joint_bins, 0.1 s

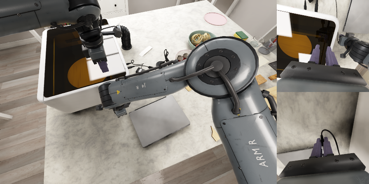R joints 112 -12 -124 93 -50 20 -96, 403 89 48, 0 0 -100, 93 37 0, 11. L joints 132 16 -126 86 -71 42 -100, 541 139 282, 0 0 -100, -96 -29 0, 24. Torso joints 602. Base. Camera 223 -2 655, 45 -1 -89, -3 -100 0

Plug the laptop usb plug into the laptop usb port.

123 132 133 135 121 119 128 0 128 128 128 128 128 128 128 66 128 128 128 128
